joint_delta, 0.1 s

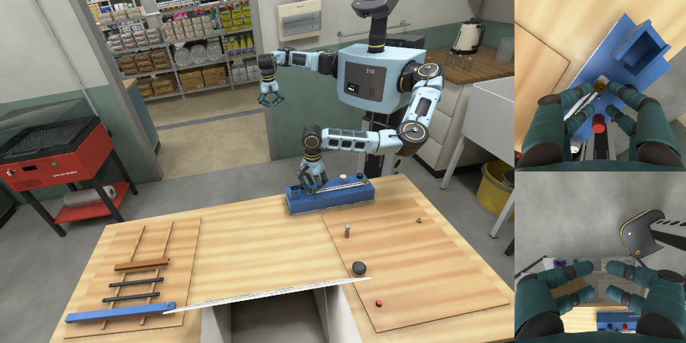R joints 95 87 -81 126 -81 101 70, 362 -341 234, 0 0 -100, -87 50 0, 13, tips 19 -15 109, 19 14 109, -19 15 109, -19 -15 109. L joints 65 24 -65 78 -115 98 -33, 538 120 94, 0 0 -100, 18 -98 0, 19, tips 19 18 131, 19 -17 130, -19 -16 130, -19 16 130. Torso joints 715. Base. Camera 1083 678 770, -39 -70 -60, -81 57 -14

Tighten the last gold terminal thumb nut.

R500500500500500500500499t500501500i500500500m500499500r500500500 L495491507496490504610501t500500500i500499501m500498501r500502501 B500500500
